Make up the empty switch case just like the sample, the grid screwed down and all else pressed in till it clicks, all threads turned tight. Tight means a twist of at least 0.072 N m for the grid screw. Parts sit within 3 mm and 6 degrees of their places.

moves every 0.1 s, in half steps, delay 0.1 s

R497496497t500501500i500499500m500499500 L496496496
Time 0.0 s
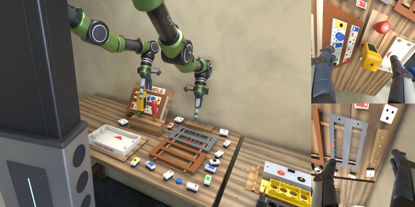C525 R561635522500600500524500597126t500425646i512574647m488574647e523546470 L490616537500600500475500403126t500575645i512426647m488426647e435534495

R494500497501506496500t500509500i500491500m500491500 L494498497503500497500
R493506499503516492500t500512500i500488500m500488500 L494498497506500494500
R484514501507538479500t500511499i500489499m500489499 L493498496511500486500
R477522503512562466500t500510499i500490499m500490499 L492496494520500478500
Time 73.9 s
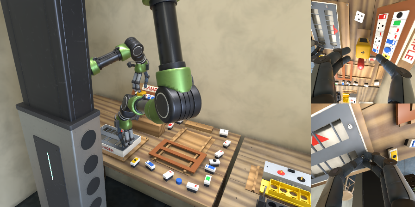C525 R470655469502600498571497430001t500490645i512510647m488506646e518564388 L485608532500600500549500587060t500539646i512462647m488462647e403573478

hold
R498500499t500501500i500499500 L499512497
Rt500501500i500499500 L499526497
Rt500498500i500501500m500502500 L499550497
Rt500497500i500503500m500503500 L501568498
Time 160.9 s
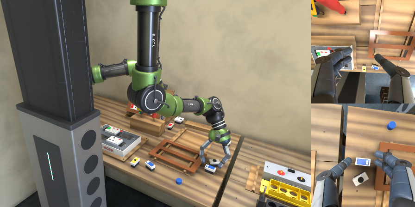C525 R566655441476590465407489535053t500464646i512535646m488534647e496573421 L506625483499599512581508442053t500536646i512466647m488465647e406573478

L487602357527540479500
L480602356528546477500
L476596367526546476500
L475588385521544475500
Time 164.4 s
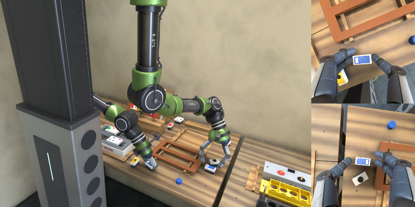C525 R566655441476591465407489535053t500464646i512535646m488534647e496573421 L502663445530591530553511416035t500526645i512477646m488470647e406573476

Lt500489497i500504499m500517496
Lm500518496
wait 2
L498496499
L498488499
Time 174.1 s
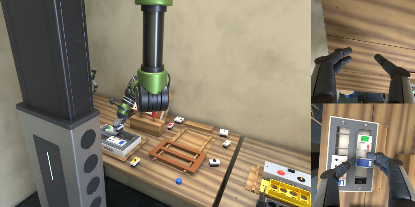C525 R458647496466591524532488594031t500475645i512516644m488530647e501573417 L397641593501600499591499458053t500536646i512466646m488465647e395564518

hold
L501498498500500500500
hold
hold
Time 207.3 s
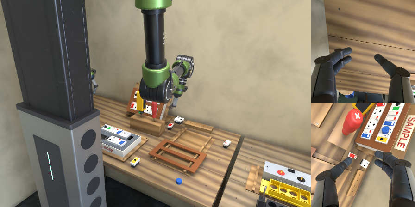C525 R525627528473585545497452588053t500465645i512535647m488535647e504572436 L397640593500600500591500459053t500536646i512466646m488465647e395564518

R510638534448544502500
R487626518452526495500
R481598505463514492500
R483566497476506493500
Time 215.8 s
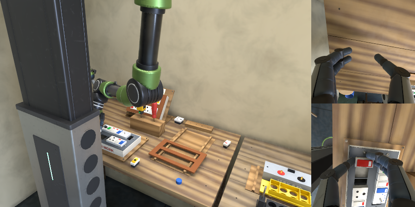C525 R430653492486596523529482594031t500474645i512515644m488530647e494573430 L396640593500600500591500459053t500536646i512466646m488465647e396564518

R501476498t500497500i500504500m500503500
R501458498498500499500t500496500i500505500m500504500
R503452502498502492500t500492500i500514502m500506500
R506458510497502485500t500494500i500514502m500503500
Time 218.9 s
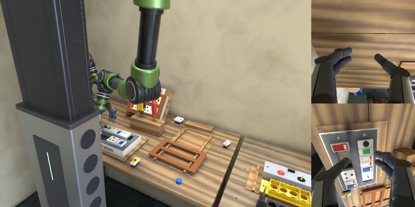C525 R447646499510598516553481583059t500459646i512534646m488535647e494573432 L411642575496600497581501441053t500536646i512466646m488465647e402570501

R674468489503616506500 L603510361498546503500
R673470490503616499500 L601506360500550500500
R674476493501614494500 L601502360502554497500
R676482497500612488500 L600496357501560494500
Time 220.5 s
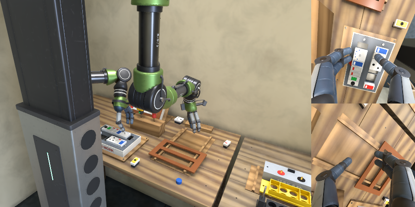C525 R557646494523594475506473404053t500464645i512534646m488535647e498573421 L471641485522597496462505407053t500536646i512466646m488465647e387572471

R678526486514572469500 L559546345492542474500
R666526486511562469500 L549552355491534476500
R646528489511550474500 L539556374493526480500
R610526491508534479500 L525550406495518485500
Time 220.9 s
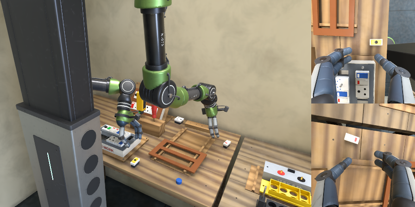C525 R585651492526592471463482409053t500464645i512534646m488535647e507573432 L481648461533593487442509419053t500536646i512466646m488465647e389572477

R569524494504520486500 L516540442
R534516497 L507526472
R512508500500504496500 L503514488498502496500
R502502501
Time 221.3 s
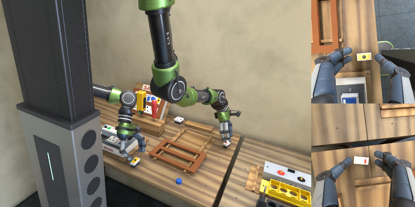C525 R599655490529591470448488416053t500464645i512534646m488535647e515571438 L484655449537591482437511423053t500536646i512466646m488465647e394573478

hold
hold
hold
hold
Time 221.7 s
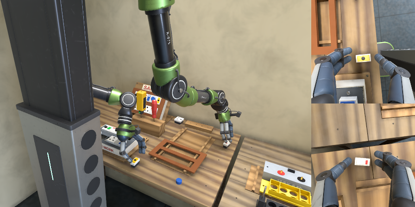C525 R600656491529591470447489416053t500464645i512534646m488535647e515571438 L485655449538591481437511423053t500536646i512466646m488465647e394573478

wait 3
R497498501 L497500501
L495500501
hold
hold
L498500499
hold
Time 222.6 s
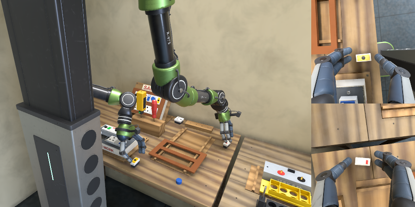C525 R600656491529591470447489416053t500464645i512534646m488535647e515571438 L484656449538591481437511423053t500536646i512466646m488465647e394573478

hold
L498508499
L498518499
L498532499
L498540499t500496500i500504501m500504500
L497538498t500489500i500511501m500512500
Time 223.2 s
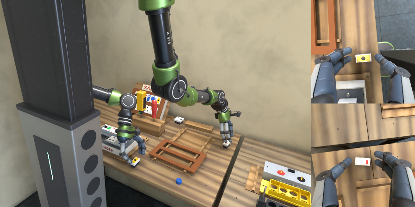C525 R600656491529591470447489416053t500464645i512534646m488535647e515571438 L485658449538590481437511423053t500536646i512466646m488465647e395573478

L497528498t500496499i500503499m500503499
R497496498 L498516499t500497500i500503500m500503500
Lt500497499i500502499m500503499
Lt500491498i500507499m500508499
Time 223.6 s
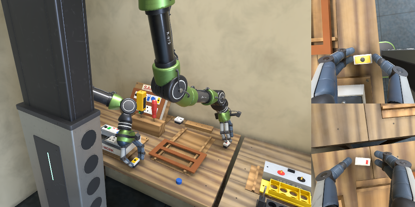C525 R600656491529591470447489416053t500464645i512534646m488535647e515571438 L484663449538591481437511423042t500530645i512472646m488470647e397573478

Lt500486497i500511498m500511498
R498500499 Lt500486496i500510498m500513497
Li500507498m500515496
Lt500488497i500505499m500517496
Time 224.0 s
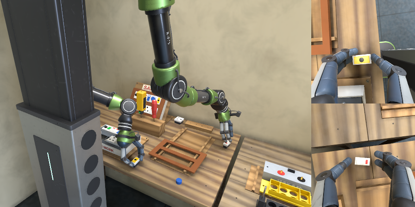C525 R599655491529591470447489416053t500464645i512534646m488535647e515571438 L484663449538591481437511423032t500525645i512482645m488470647e397573478

Lt500489497m500518496
hold
hold
L498496499
L498490499
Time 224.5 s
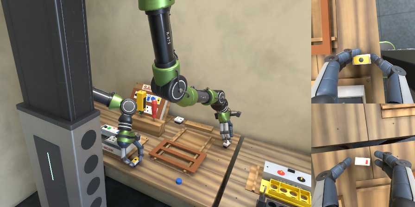C525 R600656491529591470447489416053t500464645i512534646m488535647e515571438 L484663449538591481437511423029t500524644i512486644m488469647e397573478

L498472499
L497450505
L496426535501504505500
L493410570502506508500
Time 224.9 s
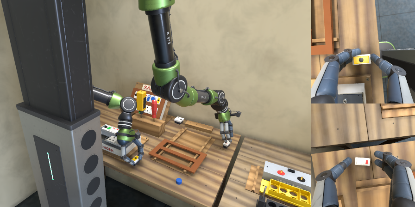C525 R600656491529591470447489416053t500464645i512534646m488535647e515571438 L485660449538591481437511423029t500524644i512486644m488469647e395573478

L493408607501504505500
L488414630501500498500
L472436642
L458460642502496497500
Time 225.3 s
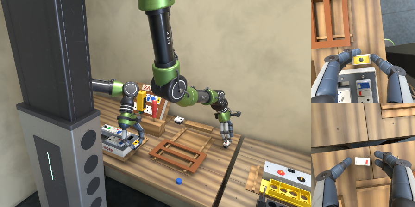C525 R600656491529591470447489416053t500464645i512534646m488535647e515571438 L484646462536591481435510425029t500524644i512486644m488469647e392573476

L448496623504494498500
L450524596
L463536559
R498498499 L477532531
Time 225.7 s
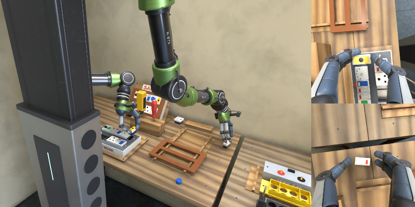C525 R600656491529591470447489416053t500464645i512534646m488535647e515571438 L478643482538591482437511423029t500524644i512486644m488469647e390572472

L490520513
hold
L497504501
L498500499502498501500
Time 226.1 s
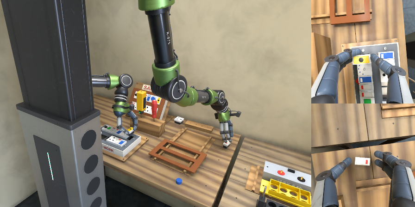C525 R600656491529591470447489416053t500464645i512534646m488535647e515571438 L475647487538591483437512423029t500524644i512486644m488469647e391572471

hold
hold
hold
hold
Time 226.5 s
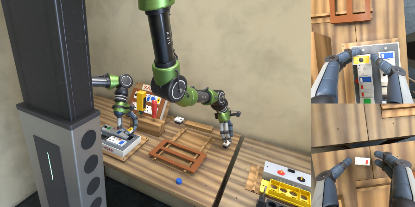C525 R600656491529591470447489416053t500464645i512534646m488535647e515571438 L475647487538591484438512423029t500524644i512486644m488469647e390572471

hold
L498506496
L498512496501502498500
L496522495
L498526496
L498526496500502500500
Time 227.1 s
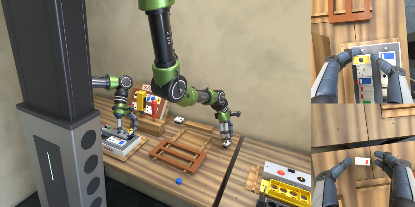C525 R600656491529591470447489416053t500464645i512534646m488535647e515571438 L475649486538591484437513423029t500524644i512486644m488469647e390572471

L498524496t500490498m500519495
L499518497
L498514499
hold
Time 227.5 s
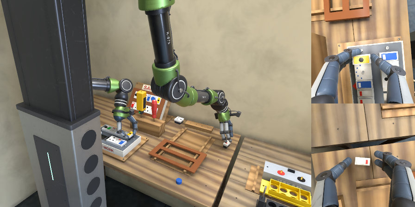C525 R600656491529591470447489416053t500464645i512534646m488535647e515571438 L475653486538591483437512424029t500525645i512486644m488470647e391572472

hold
hold
R498508499 Lt500492498m500514497
R499518502500498500500 L498500499t500497499m500505499
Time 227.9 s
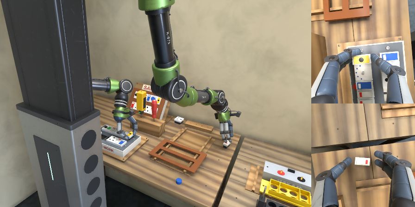C525 R600656491529591470447489416053t500464645i512534646m488535647e515571438 L475653486538591483437513424029t500525645i512486644m488470647e392572472

R499532502 L498498499t500501500i500499500m500499500
R499540502t500504500i500496500m500496500 L498492499t500502500i500498500m500498500
R499536502t500511500i500489500m500489500 L498476499t500503500i500496500m500497500
R498526499t500504500i500497500m500497500 L498458499502500501500t500504500i500495500m500496500
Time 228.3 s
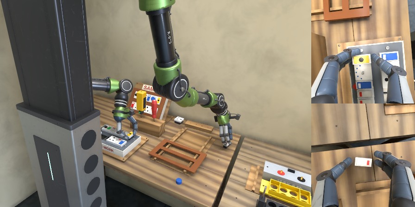C525 R600661491529591470448489416049t500466646i512532646m488533647e517570440 L475653486538591483437512424033t500527645i512485644m488467647e392573472

R498514499t500502500i500498500m500497500 L502452504511498509500t500508500i500484502m500493500
Rt500502500i500499500m500498500 L508460510524496519500i500484502m500497500
Rt500508498i500494499m500493498 L517474522537496529500m500501500
Rt500513496i500490498m500489497 L526486534542494534500i500494501m500503500
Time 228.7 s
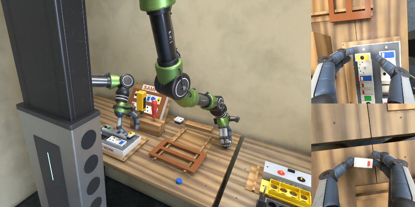C525 R600663491530591470448489415040t500471646i512527646m488529647e518570441 L475647487533594490437514424050t500534645i512470646m488462647e391572472

Rt500514496i500490498m500487497 L530494536546494536500i500497501
L527502530542494534500
R498498499i500496499m500484496 L518510517531496525500i500499500
Rt500511497i500497499m500483496 L507518509i500499500
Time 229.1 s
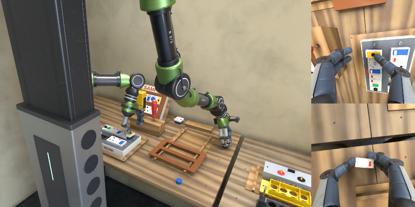C525 R600663491529591470448489415031t500475644i512517644m488530647e518570441 L479646493514598514436520426052t500535645i512466647m488465647e399573476

L499524502
L494526499
L491528499t500501501
L491526499t500502501
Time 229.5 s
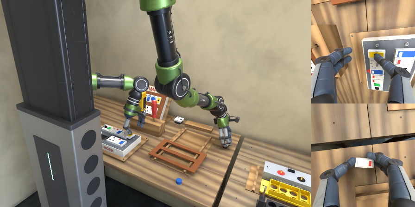C525 R600663491529591470448489415030t500475644i512515644m488530647e518570441 L480649493510598518435520427051t500534645i512466647m488465647e403573478

L493522500
Lt500504502
Lt500504502
Lt500505502
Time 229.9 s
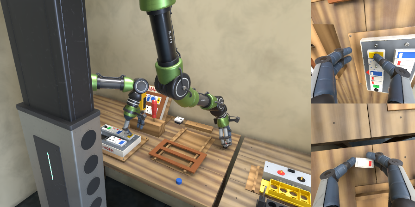C525 R600663491529591470448489415030t500475644i512515644m488530647e518570441 L479651493509598518435519426051t500533645i512466647m488465647e403573478

hold
L495514501
Lt500506502
hold
R498496499 L495512501t500507502
R498492499 L495510501
R497478501 L491500507504498498500
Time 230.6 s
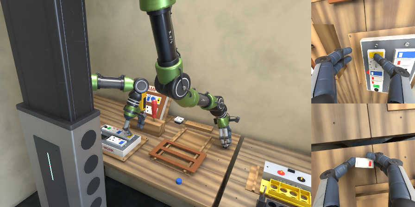C525 R600663491529591470448489415030t500475644i512515644m488530647e518570441 L479650493509598517435519426051t500534645i512466647m488465647e404573478

R496456500500498500500 L485484514501492498500t500507501
R465442500500490504500 L464472537498476496500t500507501
R417438500499478513500 L440464571490454494500
R367448501497462524500 L414462598483432493500t500497499
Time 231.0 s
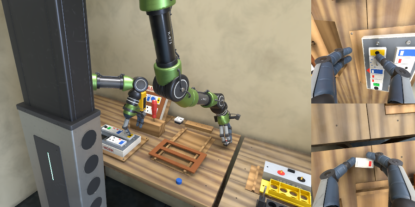C525 R599659491529591470449489415030t500475644i512515644m488530647e516571439 L478649496509598517438519424057t500540647i512466647m488465647e402573477

R337456501496450530500 L397466616482418492500t500495499
R325464501495440532500 L389472621483412493500
R322470502493432531500 L389480625487410495500
R322474499493422531500t500510498m500482495 L390488628489410498500
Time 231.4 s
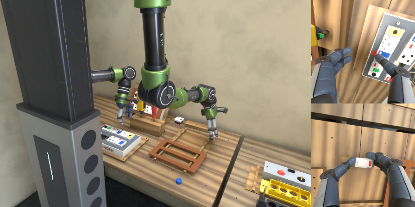C525 R577651492524594475471482406030t500475644i512515644m488530647e503573427 L464643512507599511473513405054t500537646i512466647m488465647e396573472

R323478498492414530500 L393494630492414502500
R322480495492406530500 L395500631493418508500
R320480494493398528500 L396506634494424510500
R318482493495392527500 L397508635494430510500
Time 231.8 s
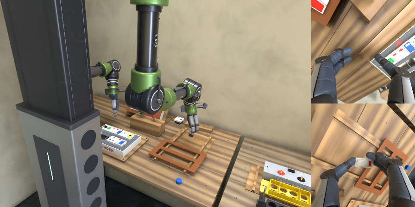C525 R549647492519596480517476404031t500475645i512515644m488530647e494573416 L447642532503600507519506402054t500536646i512466647m488465647e399573471

R320482491497386524500 L397506635494434510500
R320482487500384523500 L396504634495438509500
R321482485504380521500 L394500633494440506500
R324482480507378520500 L391494631496444502500
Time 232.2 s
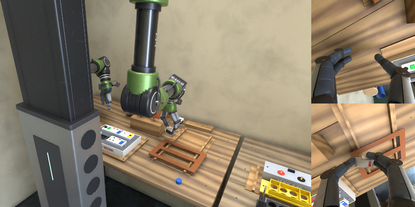C525 R521644491517598488570480432031t500475645i512515644m488530647e492572407 L431643553496600503553504416054t500536646i512466647m488465647e404573483

R327484479509374519500 L389490629497444498500
R332488478513372517500 L387488628499446495500
R340492480518372517500 L386486626501448494500
R346496481522374518500 L394486616503454495500
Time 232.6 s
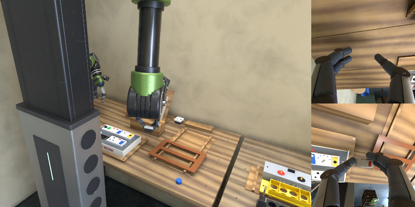C525 R494641489511599502599489490031t500475645i512515644m488530647e497571401 L415643573497600499576502436054t500536646i512466647m488465647e403571500

R350502483526374520500 L407486598505460496500
R350506486530376520500 L431488573504470498500
R351512484532376524500 L455490545503480499500
R358518481532384524500 L477494524
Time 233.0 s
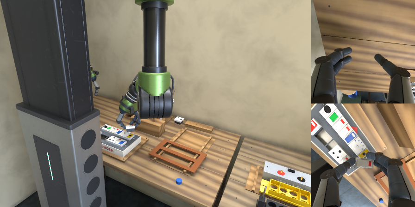C525 R470641487496598518584494554031t500475645i512515644m488530647e503571402 L399641590500600499589500455054t500536646i512466647m488465647e397565515

R373526479528396523500 L489496510
R400530481521420519500
R436528486513448513500
R467522492
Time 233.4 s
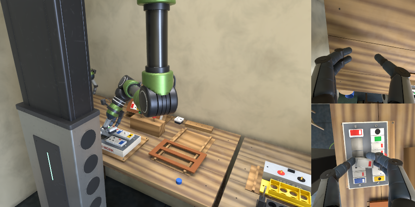C525 R449644485472593524542489590031t500475645i512515644m488530647e505572409 L396640593500600500591500459054t500536646i512466647m488465647e395564518

hold
hold
hold
hold
